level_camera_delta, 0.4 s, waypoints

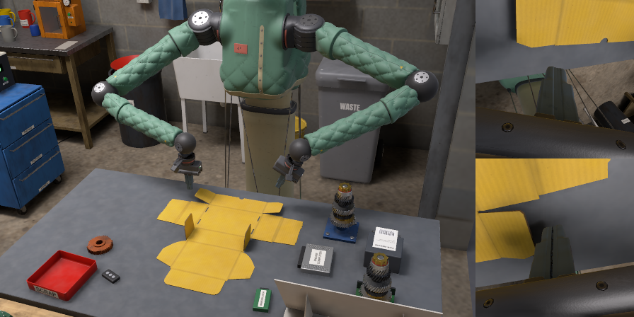R -252 1155 1737, 0 100 0, -95 0 30, 0. L 120 1098 1642, -36 89 26, -82 -44 37, 0. Base. Camera 2032, -2 51 86, 100 4 0

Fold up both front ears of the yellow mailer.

R504507499497501490505 L524547462482488481500 B500500500
